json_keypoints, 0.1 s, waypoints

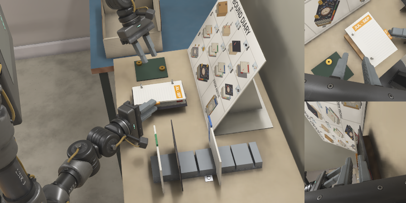R 478 37 59, 83 54 -11, -2 -16 -99, 13. L 517 194 127, 24 -40 -88, -86 -51 0, 32. Base. Camera 279 -1019 1100, 14 71 -69, 96 -27 -9
{"right": {"points": [378.1, -28.3, 72.5, 478.5, 39.4, 75.7, 477.7, 34.0, 42.9]}, "left": {"points": [488.4, 241.7, 233.0, 495.0, 180.3, 126.8, 539.8, 206.9, 127.0]}, "base": [0.0, 0.0, 0.000]}

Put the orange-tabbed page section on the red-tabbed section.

{"right": {"points": [356.8, -63.2, 84.8, 451.9, 12.8, 93.5, 453.3, 2.8, 49.7]}, "left": {"points": [488.1, 241.2, 233.1, 495.1, 180.1, 126.9, 539.3, 206.6, 127.0]}, "base": [0.5, 0.0, 0.000]}
